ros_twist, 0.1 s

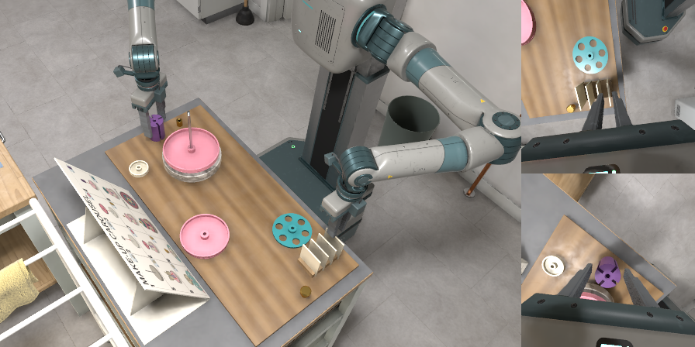R 661 -122 60, 0 0 -100, -86 -51 0, 75. L 499 517 124, 0 0 -100, -100 -1 0, 20. Base. Camera 1101 863 1175, -42 -45 -79, -78 62 6

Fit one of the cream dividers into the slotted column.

right_twist: {linear: {x: 0.000, y: 0.000, z: 0.000}, angular: {x: 0.00, y: 0.00, z: 0.00}}
right_gripper: {position: 0.035}
left_twist: {linear: {x: 0.000, y: 0.000, z: 0.000}, angular: {x: 0.00, y: 0.00, z: 0.00}}
left_gripper: {position: 0.020}
cmd_vel: {linear: {x: 0.000, y: 0.000}, angular: {z: 0.00}}
